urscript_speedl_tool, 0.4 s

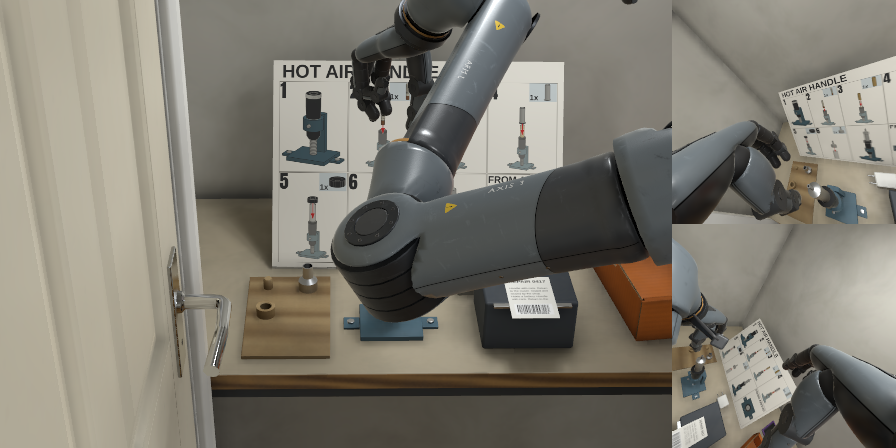R 292 433 1254, 0 100 0, -55 0 84, 96, tips 17 -13 122, 29 106 123, 6 107 125, -18 107 121. L 69 592 1227, 2 100 -1, 65 -3 -76, 40, tips 16 -18 124, 26 -75 125, 6 -75 124, -13 -40 67. Camera 909, 0 52 85, 100 1 0

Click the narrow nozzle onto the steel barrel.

halt
